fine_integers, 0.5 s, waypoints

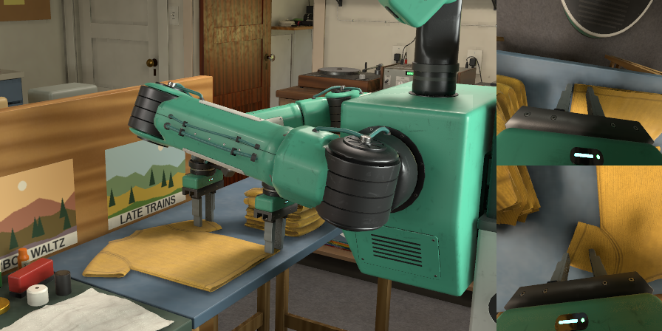R 672 -179 15, -1 0 -100, 0 100 0, 38. L 432 -122 15, 1 5 -100, 2 100 5, 28. Base. Camera -310 1120 579, 53 -81 -25, -84 -55 1
67167,-17874,1508,-9,-31325,33,3790,43172,-12244,1526,288,31305,847,2826,0,0,0

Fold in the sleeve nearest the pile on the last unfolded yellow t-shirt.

67121,-17580,1146,-8,-31322,32,3427,43217,-12211,971,293,31301,844,2826,-2,10,1
